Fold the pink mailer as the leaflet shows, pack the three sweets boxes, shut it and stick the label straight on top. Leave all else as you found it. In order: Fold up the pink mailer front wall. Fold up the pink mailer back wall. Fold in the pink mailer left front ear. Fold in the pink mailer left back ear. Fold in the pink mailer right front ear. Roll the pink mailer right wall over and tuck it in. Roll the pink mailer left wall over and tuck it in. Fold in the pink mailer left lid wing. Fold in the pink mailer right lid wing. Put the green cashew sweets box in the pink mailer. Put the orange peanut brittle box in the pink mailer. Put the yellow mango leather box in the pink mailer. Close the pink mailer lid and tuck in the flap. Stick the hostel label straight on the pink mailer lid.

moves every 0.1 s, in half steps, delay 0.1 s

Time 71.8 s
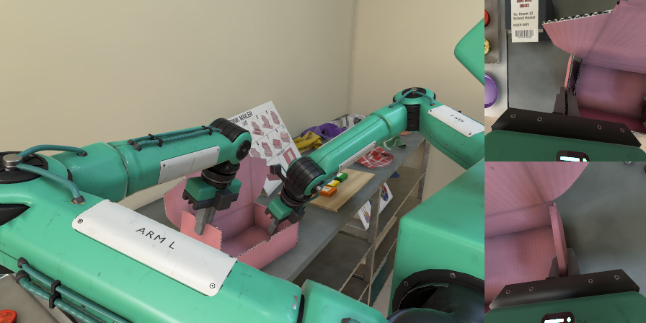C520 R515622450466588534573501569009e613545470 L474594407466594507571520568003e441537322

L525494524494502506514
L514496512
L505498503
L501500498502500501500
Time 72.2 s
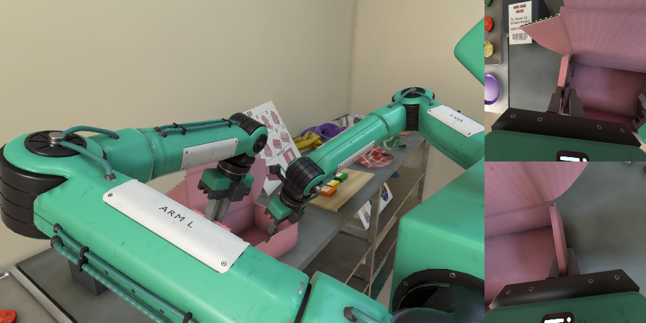C520 R515622450468588534573500569009e612545470 L478593411462592504570526566017e446534332

L498496496501500498500
L479478481503498488500e483498458
L458460460505498475500e466504418
L437468436506498469500e455524389
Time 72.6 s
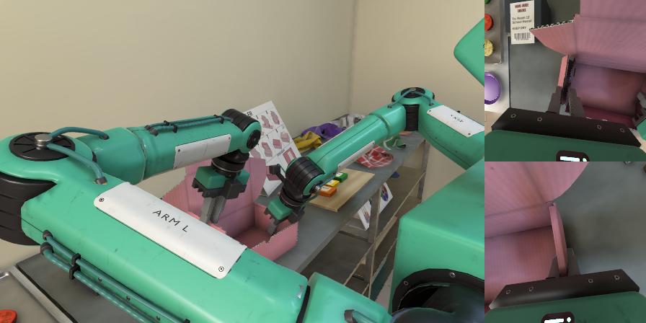C520 R515622450468588534573500569009e612545470 L476590409468594505571521567017e445534329

L422494423504498470500e457538378
L418524423500498472500
L429546431498498476500
L458570457498498480500
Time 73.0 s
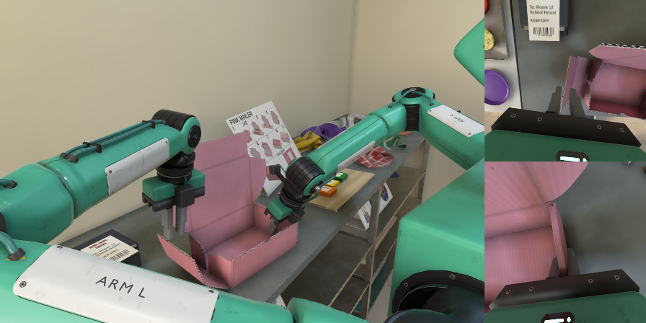C520 R515622450467588534573500569009e613545470 L459590393489599507573503568017e436541304

L489582487500500484500
L523556520502500489500e496524519
L545518542505500496508e504498546
L553490549514500496500
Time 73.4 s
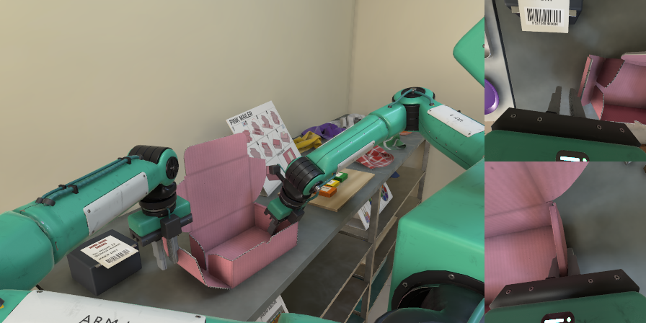C520 R515622450467588534573500569009e613545470 L457604391500600507573496569016e434550297

L548482544522498494518
L545490542526498492500
L545504542525498493520
L541516537521498496500
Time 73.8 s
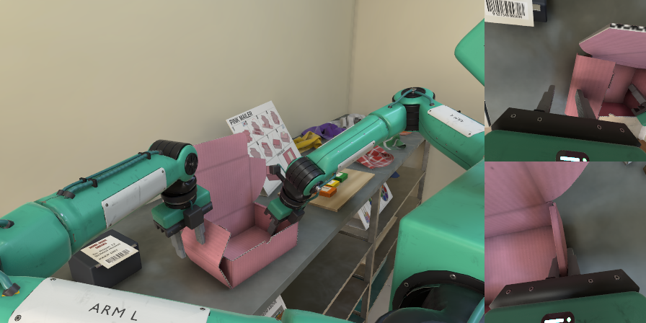C520 R515622450467588534573500569009e613545470 L469602402504597523571481568052e434550302

L536522534518498501505
L533516531513496505500
L532508528511496509487e505492531
L525508524508498509500
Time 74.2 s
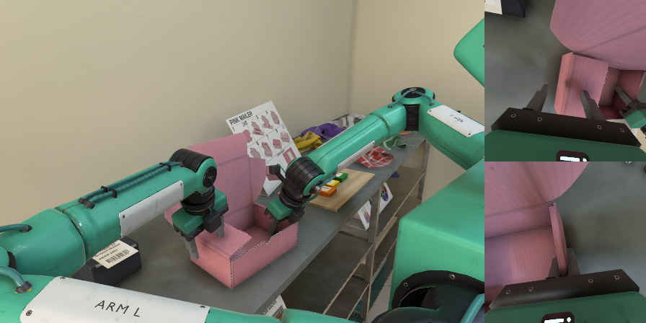C520 R515622450467588534573500569009e613545470 L477605410502594534570474567063e434553306

L516512516506498513494
L507518511504496516500
L501524505504496521500
L496528502501496526500
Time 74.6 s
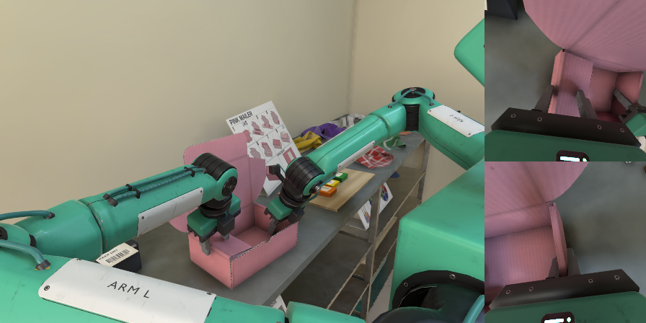C520 R515622450468588534573500569009e613545470 L480608413491592539571478567048e435551312

L493532500497498529497
L491532499497498526500
L491534499496498523494
L489534498496498519500
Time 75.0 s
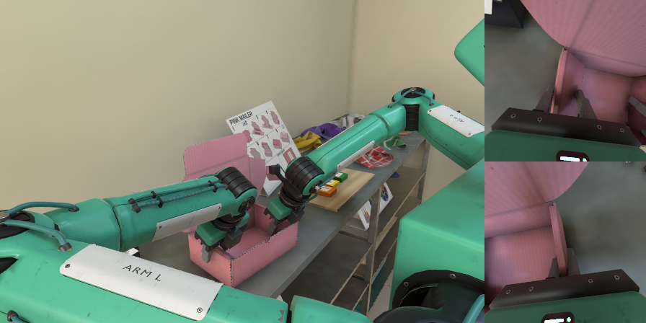C520 R515622450468588534573500569009e612545470 L478614414473588538572493569040e437551319

L492530498496500511492e505504519
L490520494497500505500
L492510491499500502490
L492504491499500502487
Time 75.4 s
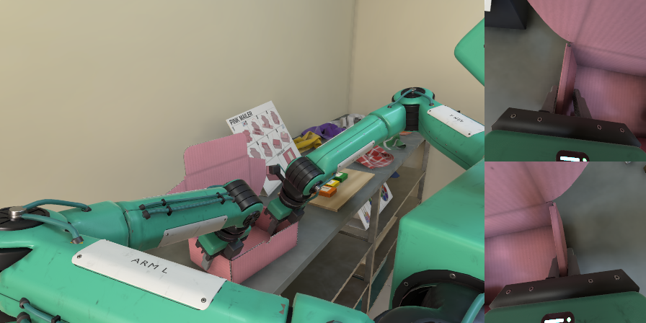C520 R515622450468588534573500569009e612545470 L477620413466587537573499569027e438552322

L490502490499500502490
L492502491499500502490
L492504493497498501490
L494510494496498502490
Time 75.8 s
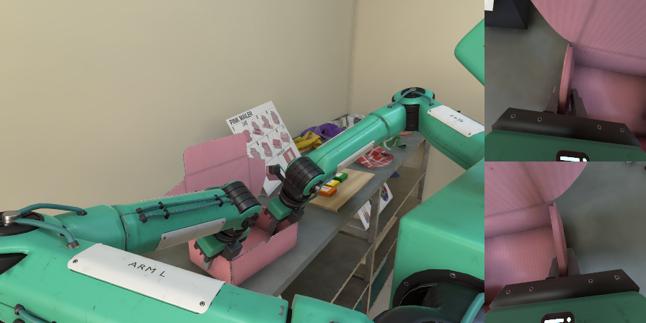C520 R515622449467588533572501569009e612545470 L476619412467586538573498568022e437552321

L494516494496500502490
L496516495496500502490
L496518495496500502490
L496526495
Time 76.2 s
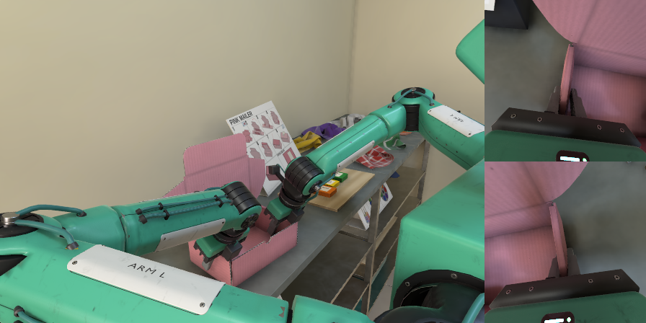C520 R515622449468589533572501569009e612545470 L476619412466586538573498569020e437553320

L496536495
L496546495
L494554494
L494556494492500498490
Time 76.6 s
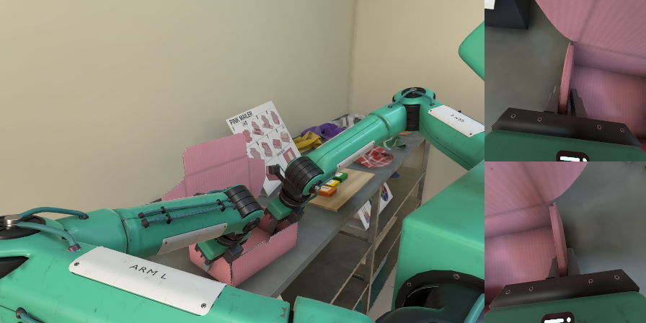C520 R515622449468589533572501569009e612545470 L476621412465585539573498569022e437554321

L494556494492500498490
L494556494492500498490
Le501516510
hold
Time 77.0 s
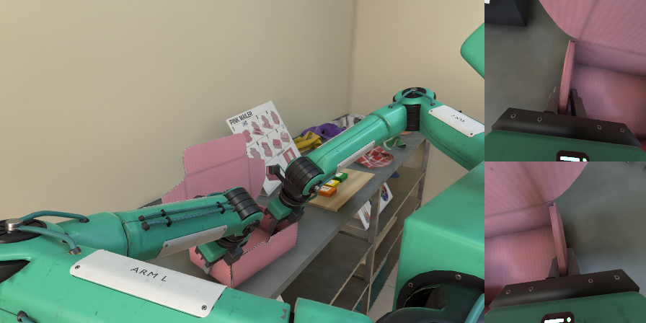C520 R515622449467589533573501569009e612545470 L476622412465585539573498569021e437555321

hold
hold
hold
L493536496
L493520496
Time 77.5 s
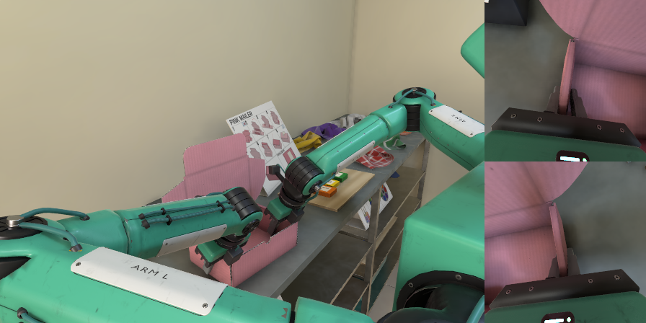C520 R515622449467589533573501569009e612545470 L476622412466586538573498569021e437554321

L493510496
L493500496
hold
L495500497500500504491
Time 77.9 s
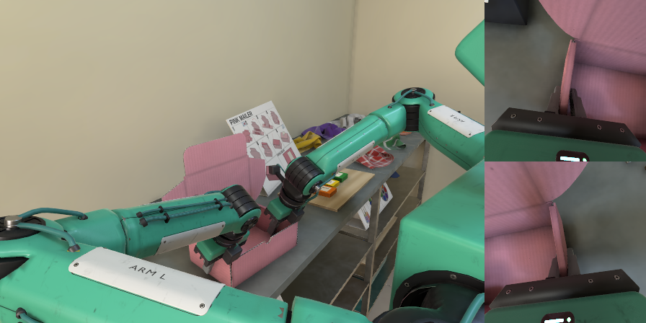C520 R515622449467588533573501569009e612545470 L476622412467587537572499569019e437554321

L497500498501500503491
hold
hold
L498502499
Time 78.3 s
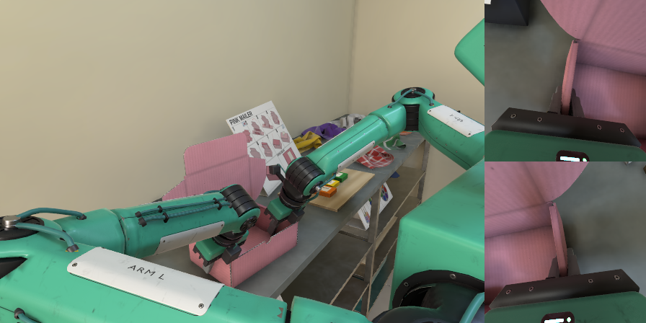C520 R515622449467588534573500569009e612545470 L476622412467587536572499569014e437554321

L498510499
L498518499
L498528499
R498512503 L498538499
L498544499
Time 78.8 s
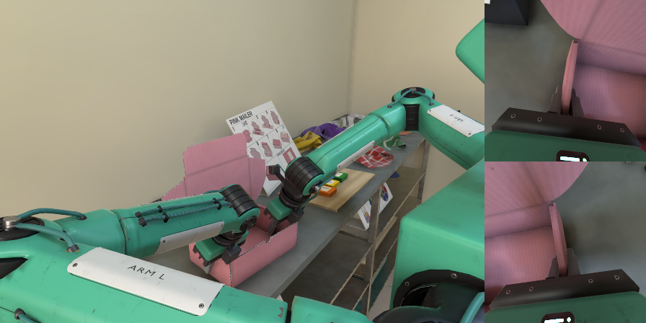C520 R515622449468589534573500569009e612545470 L475622412467587536572499569014e437554321

L498550499e501520510
L498550499
hold
hold
